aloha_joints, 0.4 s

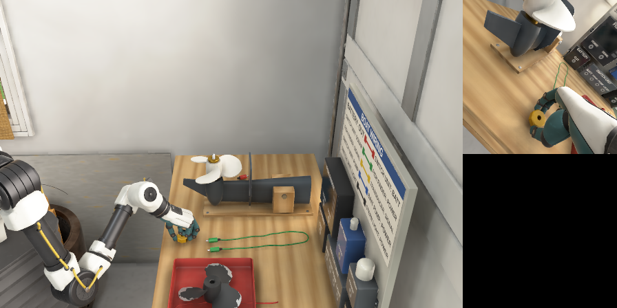R joints 4 17 118 -10 -93 46, 416 -363 840, 0 0 -100, 71 -71 0, 30, tips 15 24 124, 24 69 125, 6 69 126, -10 40 59, -21 40 54. Torso joints 322. Base. Camera -476 -1125 1872, 71 46 -53, 54 -84 -1
[0.063, 0.288, 2.065, -0.181, -1.626, 0.798, 0.31, 0.015, 0.024, 0.124, 0.024, 0.069, 0.125, 0.006, 0.069, 0.126, -0.010, 0.040, 0.059, -0.021, 0.040, 0.054, 0.322, 0.000, 0.000, 0.000]

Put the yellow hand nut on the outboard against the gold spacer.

[0.093, 0.299, 2.099, -0.168, -1.686, 0.785, 0.16, 0.017, 0.040, 0.120, 0.022, 0.061, 0.123, 0.006, 0.061, 0.123, -0.010, 0.042, 0.056, -0.021, 0.041, 0.052, 0.322, 0.000, 0.000, 0.000]
